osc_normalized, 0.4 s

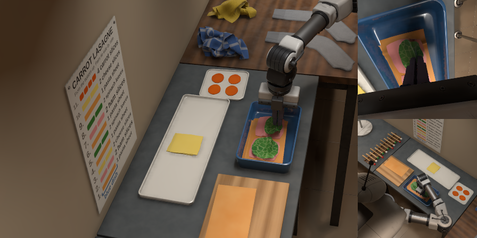R 584 -15 856, 2 -2 -100, -100 -1 -2, 3. Base. Camera 404 1284 1980, 27 -72 -64, -96 -28 -9

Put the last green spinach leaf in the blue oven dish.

[0.061, -0.002, -0.124, 0.000, 0.000, 0.000, 0.91, 0.000, 0.000, 0.000]
